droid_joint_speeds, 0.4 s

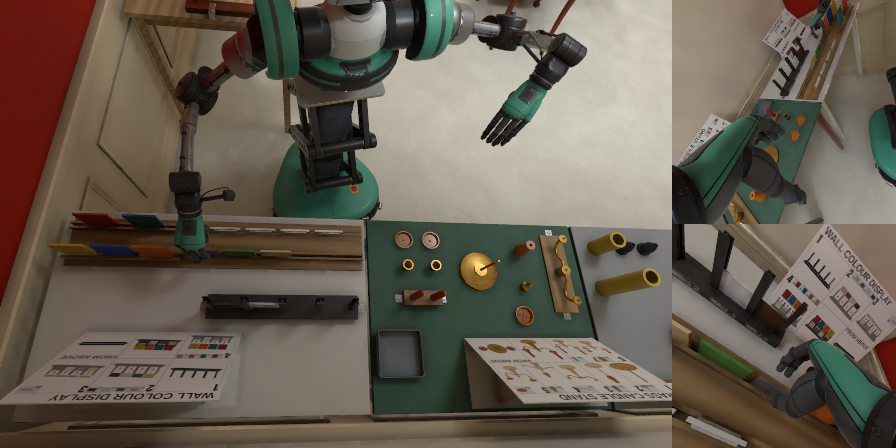R joints -11 46 28 108 44 -68 10, 432 -504 70, 1 -1 -100, 97 -25 1, 30, tips 15 24 124, 24 69 126, 6 69 125, -10 40 66, -21 39 59. L joints -9 72 46 123 109 -92 -25, 346 333 308, 0 -1 -100, -58 81 -1, 90, tips 15 6 125, 21 -99 125, 4 -99 125, -12 -100 122, -28 -100 105. Torso joints 269. Base. Camera 788 -321 1083, -31 18 -93, 26 96 10

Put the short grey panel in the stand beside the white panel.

[-0.01, -0.02, -0.03, -0.04, -0.01, 0.05, -0.02, 0.78, 0.000, 0.012, 0.000, 0.000, -0.015, 0.000, 0.000, -0.013, 0.000, 0.000, 0.000, 0.000, 0.000, 0.000, 0.000, 0.00, 0.00, 0.00, 0.00, 0.00, 0.00, 0.00, 0.06, 0.000, 0.000, 0.000, 0.000, 0.000, 0.000, 0.000, 0.000, 0.000, 0.000, 0.000, 0.000, 0.000, 0.000, 0.000, 0.000, 0.000, 0.000, 0.000]
